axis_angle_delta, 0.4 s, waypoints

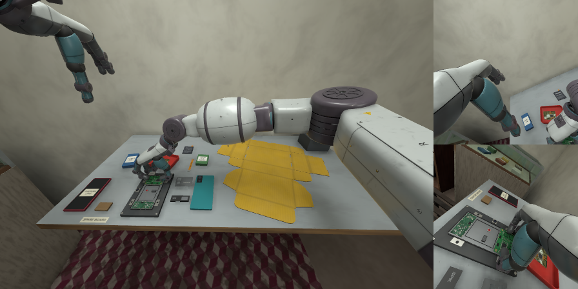R 723 176 820, -6 3 -100, 20 98 1, 27, tips 25 25 134, 25 90 136, 9 56 78. L 731 247 1190, 35 2 -94, -94 0 -35, 119, tips 22 14 152, 30 -130 154, 6 -130 154. Base. Camera 268 -13 1248, 84 -12 -52, -14 -99 0

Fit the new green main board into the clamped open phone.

right position: 0.1 0.0 -0.1; gripper: 1.2; thumb: 0.1 0.7 -0.2; index: 0.1 -0.8 -0.2; middle: 0.0 0.0 0.0
left position: 0.0 0.0 0.0
base: 0.0 0.0 0.0
